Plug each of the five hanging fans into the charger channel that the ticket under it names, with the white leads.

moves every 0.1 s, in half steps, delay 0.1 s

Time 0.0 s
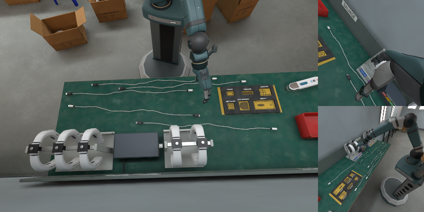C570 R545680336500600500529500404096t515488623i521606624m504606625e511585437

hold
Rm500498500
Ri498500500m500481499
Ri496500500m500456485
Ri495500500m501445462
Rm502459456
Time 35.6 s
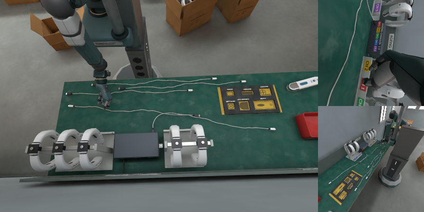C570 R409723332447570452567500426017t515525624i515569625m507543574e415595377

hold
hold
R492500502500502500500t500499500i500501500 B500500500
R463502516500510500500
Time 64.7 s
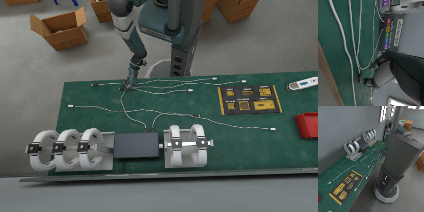C570 R437738371430569486520500402018t515524625i515569626m507544574e459611396

R500500500
R497502499
R491508499500502500500
R483514499500504500500
R479520498500504500500
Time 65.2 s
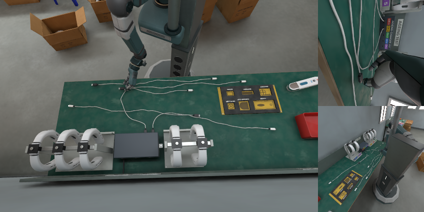C570 R437739371429569486519500402018t515524625i515569626m507544574e459612396

R479520498500504500500
R483518499
R489516499500502500500
R496514499
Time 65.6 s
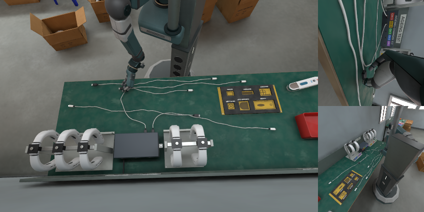C570 R432743370429569488516500401018t515524625i515569626m507544574e456616396

R498510501
R501506502
hold
Rt501499500
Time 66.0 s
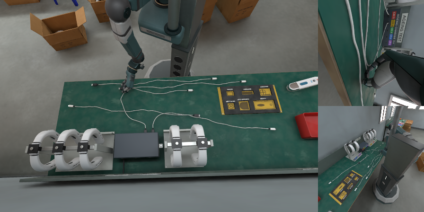C570 R432745370429569488516500401018t514524624i515570626m507544574e456618396

Rt501505500i500494500
hold
Ri500493500
Rt501505500i501493500
Rt501505500i501492500
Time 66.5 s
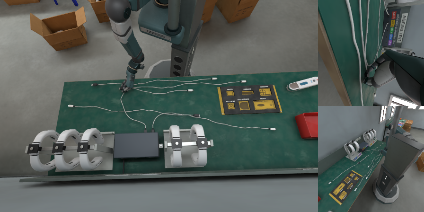C570 R432745370429569488516500401012t514528625i515566626m507544574e456618396

Rt501505500i501491499
Rt501505500i502490499
Rt500501500i501492499
Rt501508497i502488496m500500499
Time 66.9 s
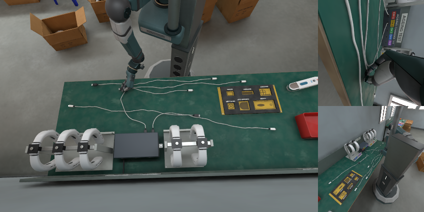C570 R432745370429569488516499401006t515532625i515562627m507544574e456618396

Rt502515495i503481493m500500497
Rt502521492i504477490
Rt502520493m500500497
Rt502520493m500500497
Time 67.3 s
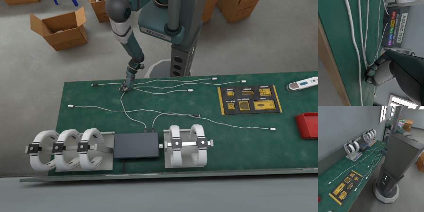C570 R432745370429569488516499401004t515533624i515560626m507544571e456618396

Rm500500497
Rm500500497
R501500502
R501486502m500500497
R501468502
R501454497t502514496i503484495m500500497
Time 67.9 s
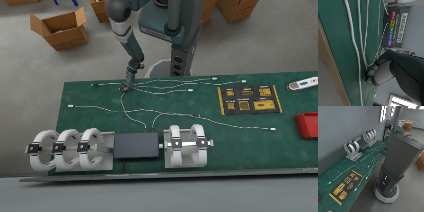C570 R432743370429569488516500401004t515533624i516559626m507544567e456614397

R507452489500498500500t501509498i502489497m500500497
R520456469500492500500
R532464448500488500500t501510497m500501498
R541472435499486498500t502511497
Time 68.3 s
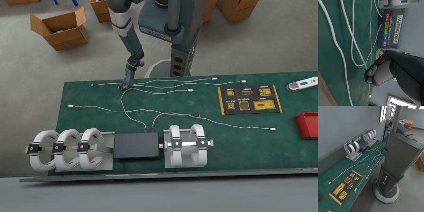C570 R435733366430570485520500402006t515531625i516559626m507544564e462605397

R544478428499484498500
R546480427499484498500
R546480427497484499500
R548480426497484499500
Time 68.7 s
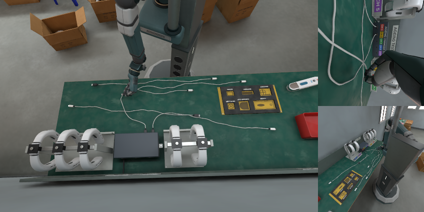C570 R442729353432570478530499404006t515532625i516559626m507545563e469601395

R548480424499486498500
R548480424499486498500
R546482431499488498500
R531488457499492498500
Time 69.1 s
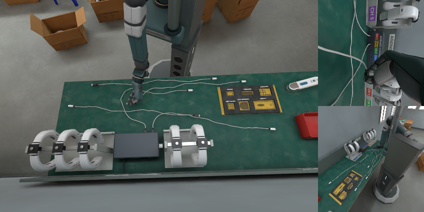C570 R452725337435571471539498408006t515532625i516559626m507545563e477599392

R514496483
hold
hold
hold
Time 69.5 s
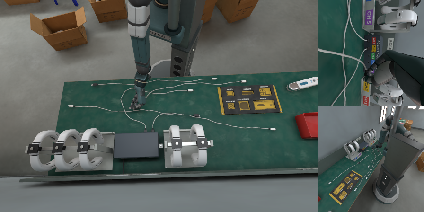C570 R456724331437571469542498410006t515532625i516559626m507545563e480598392

hold
B501500501
B505500504
B510500509
B516500514
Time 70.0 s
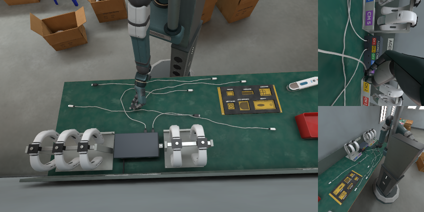C570 R456724331437571468544498410006t515532625i516559626m507545563e479598392

B522500518
B528500523
B533501527
B538501532
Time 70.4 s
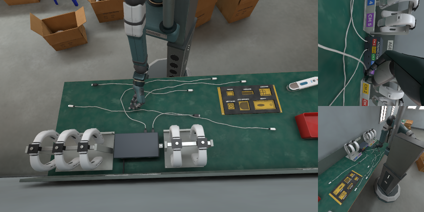C570 R454724331439571464549498413006t515532625i516559626m507545563e475598393

R502500499 B542501535
B547501539
B551502545
B555502549
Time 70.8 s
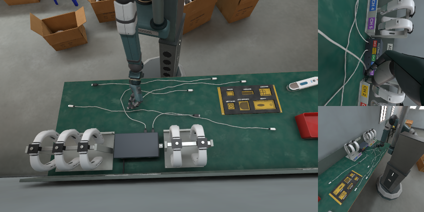C570 R452724332445571457560498420006t515532625i516559626m507545563e463598396

B559503551
Rt503512497i501490497 B563503554
R500498500 B566504558
B568504559
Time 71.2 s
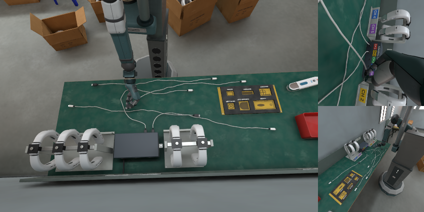C570 R448724332452571448572498430006t516532625i516560626m507545563e449598398

B571504561
B573504561
Rt500511497 B574505564
B575505566
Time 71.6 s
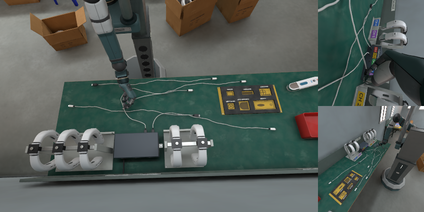C570 R444724332463571440584498445006t517532625i515560626m507545563e433598397

B575505564
B576505564
B576505565
B575505564
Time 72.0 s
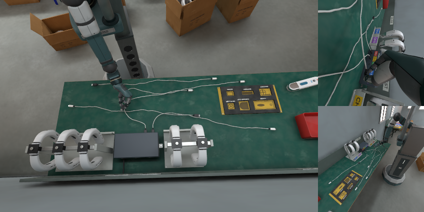C570 R440724331474571435592498460006t517532625i515560626m507545563e420598394

B574505563
B573505562
B571504560
B569504558
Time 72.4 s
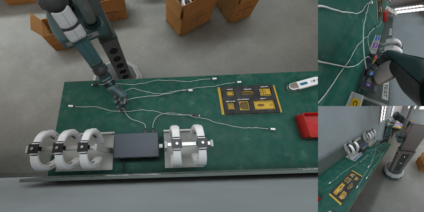C570 R435724329488571431598498481006t517532625i515560626m507545563e401598385

B565504556
B563504554
Rt499511497i502489497 B559503549
B556503545
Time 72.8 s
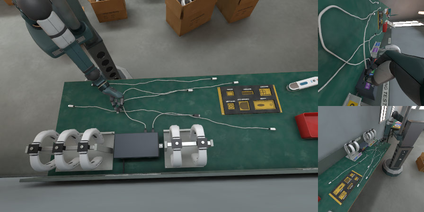C570 R432724327500571430600498497006t516532625i515560626m507545563e389598376

B551503542
R501500502 B547502539
B543502533
R500500500 B538502530
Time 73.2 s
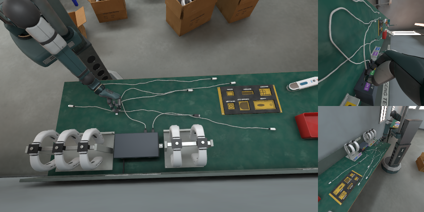C570 R431724325508571430600498508006t515533625i516560627m507545563e383598370

B533501526
B527501519
R500500500 B522501515
B517501512
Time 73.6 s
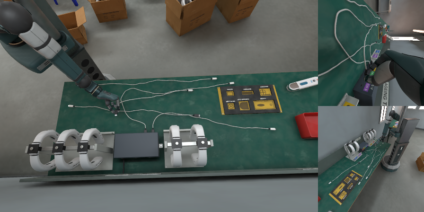C570 R429724324513571431599498517006t515533625i516560627m507545563e378598364

B512501507
B506500503
hold
hold
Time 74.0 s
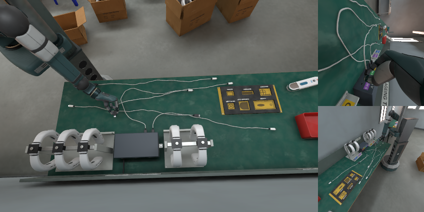C570 R428724322514571431598498518006t515533625i516560627m507545563e375598361

hold
hold
hold
hold
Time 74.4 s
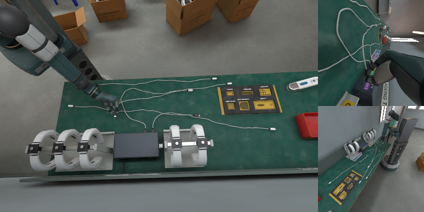C570 R428724322515571431598498518006t515533625i516560627m507545563e376598361

hold
hold
hold
hold
R530506474504504499500
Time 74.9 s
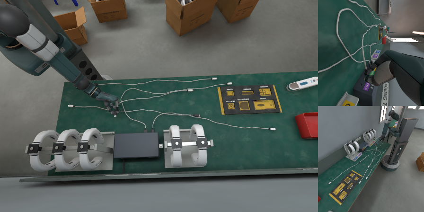C570 R429724323515571431598498519006t515533625i516560627m507545563e376598361

R555516447506506498500
R552526440506508498500t502511497i502487496
R536534447504508499500t502513496i502485495
R520538456502506499500t502515495i502483494
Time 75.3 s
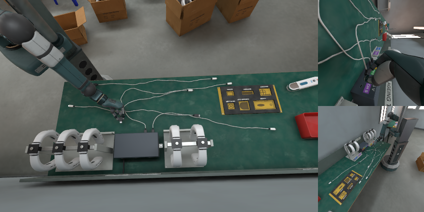C570 R438729311511573433599496513005t515532625i516560627m507545563e377606357

R509540462500506500500t502517494i503482493
R503534468t502519493i504480492
R501524470499504498500t502517494i503482494
R501514477499504498500t501512496i501489496
